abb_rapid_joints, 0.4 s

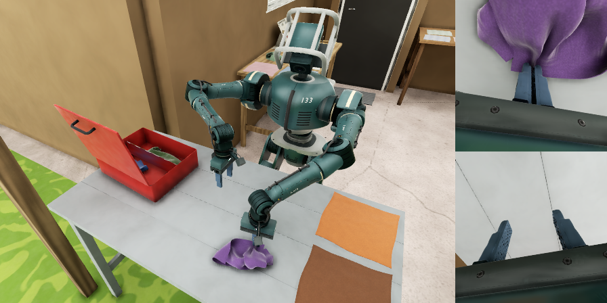R joints 105 25 -104 87 104 -84 -31, 498 -96 130, 0 0 -100, 100 1 0, 60. L joints 93 9 -117 47 112 -73 47, 609 108 14, 0 -1 -100, 22 -98 1, 3. Torso joints 359. Base. Camera 1115 339 833, -66 -45 -60, -55 84 -2
T_ROB_R: MoveAbsJ [105.5,25.2,-104.0,87.1,104.3,-83.7,-31.3], vmax, fine, tool0;
T_ROB_R: g_MoveTo 60.2;
T_ROB_L: MoveAbsJ [93.2,8.7,-117.3,47.0,111.9,-72.5,46.8], vmax, fine, tool0;
T_ROB_L: g_MoveTo 2.6;
Set_torso [359.1];
Set_base [0.0,0.0,0.0];

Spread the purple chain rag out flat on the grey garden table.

T_ROB_R: MoveAbsJ [105.6,25.2,-103.9,87.3,104.3,-83.7,-31.2], vmax, fine, tool0;
T_ROB_L: MoveAbsJ [97.2,10.4,-119.7,52.4,114.5,-72.1,47.9], vmax, fine, tool0;
T_ROB_L: g_MoveTo 3.0;
Set_base [0.0,-0.1,0.0];
